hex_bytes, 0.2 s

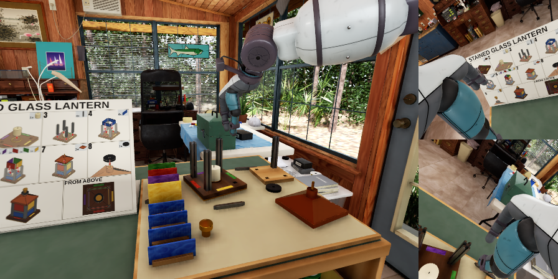R 65 139 664, -1 100 6, -28 -6 96, 13, tips 21 34 153, 23 82 155, 9 54 92. L -365 -36 258, 0 100 0, 57 0 -82, 119, tips 22 14 152, 30 -130 154, 6 -130 154. Base. Camera 311, 0 26 97, 100 0 0

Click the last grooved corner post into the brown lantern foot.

5CC7F37DF81080B87BE3280080080080080080080080A810800800800800800800000800800800800800800800800800800800800
